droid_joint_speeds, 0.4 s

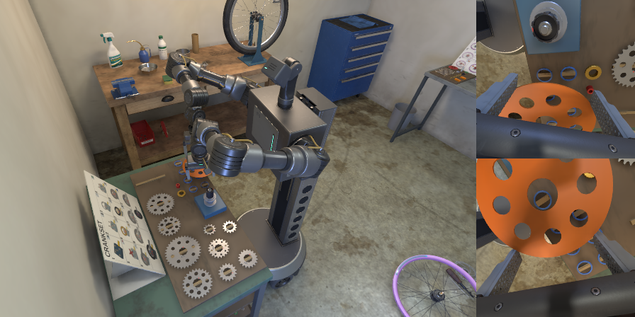R joints 113 28 -101 133 -69 11 120, 399 -139 1013, 3 14 -99, 97 -22 0, 99. L joints 114 6 -104 111 -63 17 96, 429 -5 1013, -3 -14 -99, 98 -21 0, 100. Torso joints 722. Base. Camera 659 824 1905, -32 -66 -68, -91 40 4

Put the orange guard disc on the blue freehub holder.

[0.00, 0.00, 0.00, 0.00, 0.00, 0.00, -0.01, 0.12, 0.00, 0.00, 0.00, 0.00, 0.00, 0.00, 0.00, 0.13, 0.000, 0.000, 0.000, 0.533]
